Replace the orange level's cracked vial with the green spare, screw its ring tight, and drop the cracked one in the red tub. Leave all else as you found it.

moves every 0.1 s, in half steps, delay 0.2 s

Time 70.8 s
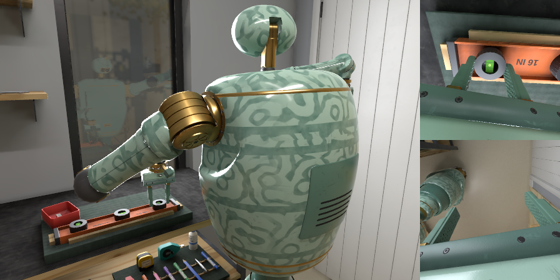C512 R638537540500600500582500557110e568499539 L456608484500600500404500472048e426561418

L499500498499606502500
L499500498499598502500
L499500498499584502500e511512497
L499500498499560502500
L499500498499534502515
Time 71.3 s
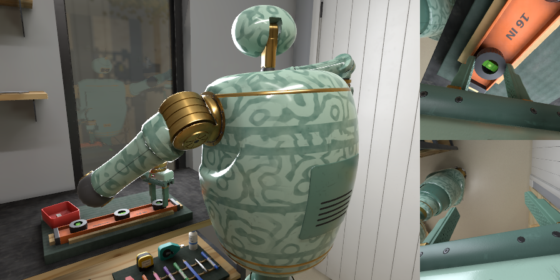C512 R638537540500600500582500557110e568499539 L456608484501600500423501563048e428564417

L499500498499514502500
L499500498502504501500
hold
L502498501500492500500
L502498501500458500500
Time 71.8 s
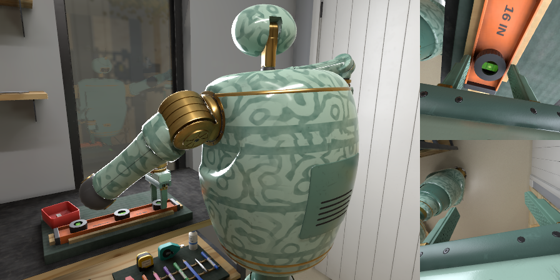C512 R638537540500600500582500557110e568499539 L456608483500600500439500580063e430566417

L500500500500424500500
L498500499501404498500
L501498498501394498500e491492502
L501498498500390500500
L502500501500392500500
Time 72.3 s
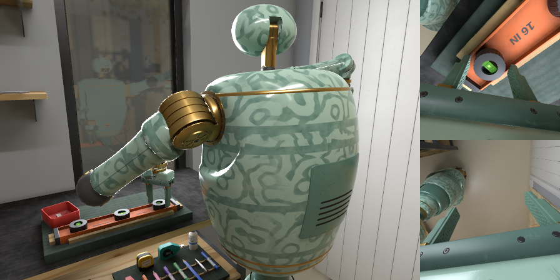C512 R638537540500600500582500557110e568499539 L456608483500600500405500531063e428564417

L500498500501392498500
L501500498501392498500e496492499
L500498500500392500500
L502500501500392500500
L500500500500390500500
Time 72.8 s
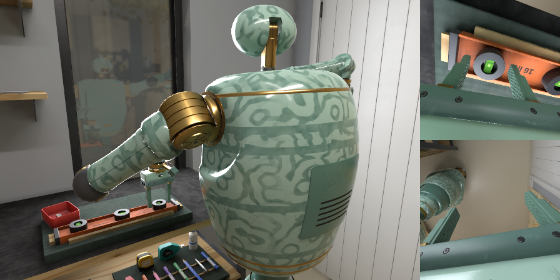C512 R638537540500600500582500557110e568499539 L456608483500600500425500434063e426561418

L500498500501392498500e494492500
L501498498501392498500
L501500498501390498500
L500498500500392500500
L500498500500392500500e497492503
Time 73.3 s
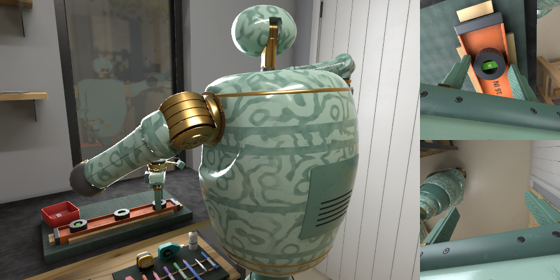C512 R638537540500600500582500557110e568499539 L456608483500600500508500400063e424558418

L500498500500392500500
L501500498501390498500
L501500498501390498500
L500498500501392498500
L502498501501394498500e498494501
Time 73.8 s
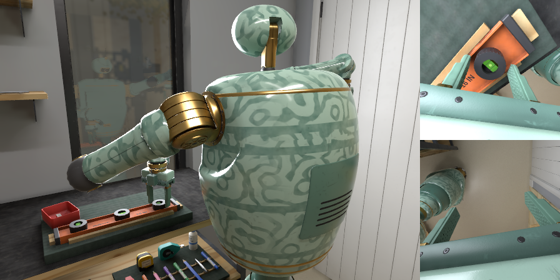C512 R638537540500600500582500557110e568499539 L456608483500600500594500466063e422554419

L500500500500394500500
L501500498500396500500
L500498500501408498500
L500498500501446498500
L501500498500482500500
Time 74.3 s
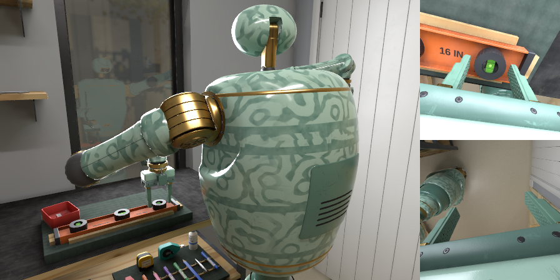C512 R638537540500600500582500557110e568499539 L456608483500600500580500560063e421552420

L501500498
L500498500500502500473
hold
L500500500500500500500
hold
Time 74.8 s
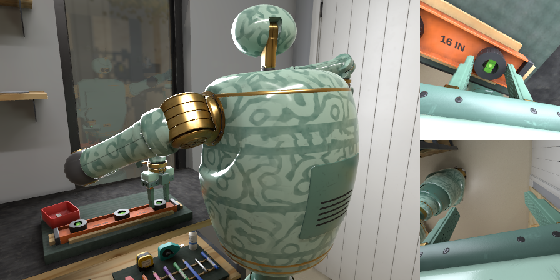C512 R638537540500600500582500557110e568499539 L456608483500600500570500572048e421551420

L501500498500506500500
L501500498500536500500
L501500498500570500500
L501500498499592502500e507514498
L500500500499604502500
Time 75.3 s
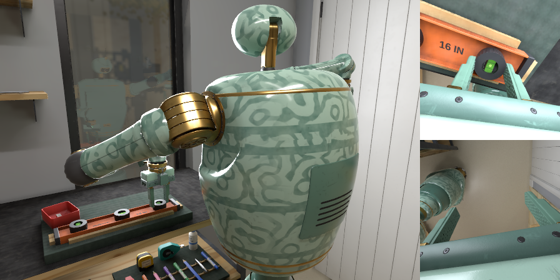C512 R638537540500600500582500557110e568499539 L456608483500600500582500558048e421551420

L500500500499610502500
L500500500501610502500
L501500498501610502500e507514498
L501500498499608502500
L500500500499610502500
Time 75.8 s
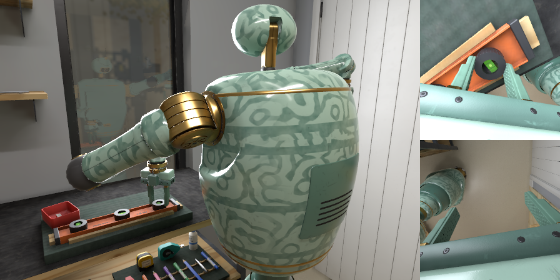C512 R638537540500600500582500557110e568499539 L456608483501600500596499472048e422554419

L501500498501610502500
L501500498501610502500e507516496
L501500498499610502500
L501500498500608500500
L501500498502606501500
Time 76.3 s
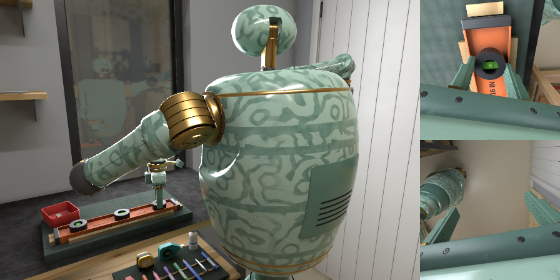C512 R638537540500600500582500557110e568499539 L456608483500600499515499401048e424557418

L501500498502608501500e508514494
L501500498500608500500
L501500498500600500500
L501500498500588500500
L501500498500568500500e507512496
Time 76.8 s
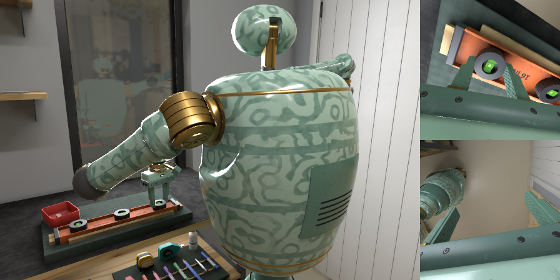C512 R638537540500600500582500557110e568499539 L456608484500600499424500435048e425560418

L501500498500554500500
L501500498500548500500
L499500498500546500500
L499500498500546500500
L499500498499548502500
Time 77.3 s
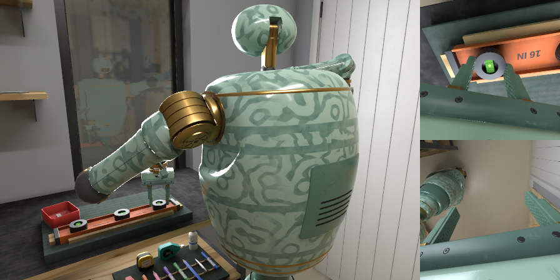C512 R638537540500600500582500557110e568499539 L456608484500600500401500488048e427562418

L499500498499550502500
L500500500500546500500
L500500500500530500500e507510498
hold
hold
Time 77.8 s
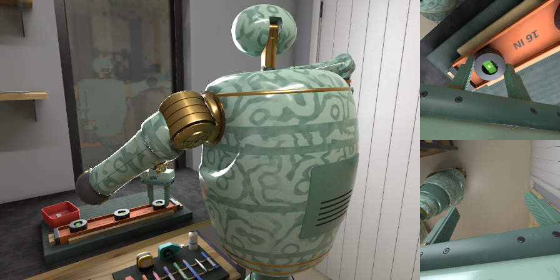C512 R638537540500600500582500557110e568499539 L456608483500600500404500527049e427563417

hold
L501500498500502500526
hold
hold
L500498500
L500494500
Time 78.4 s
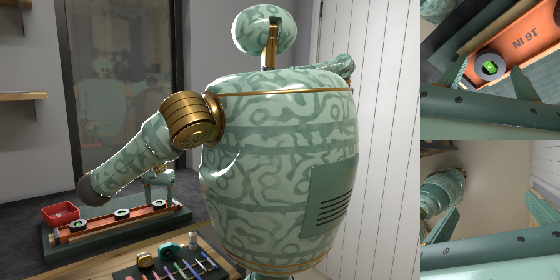C512 R638537540500600500582500557110e568499539 L456608483500600500404500529073e428564417

L500484500
L501470498
L501454498
L503442497
L506438494
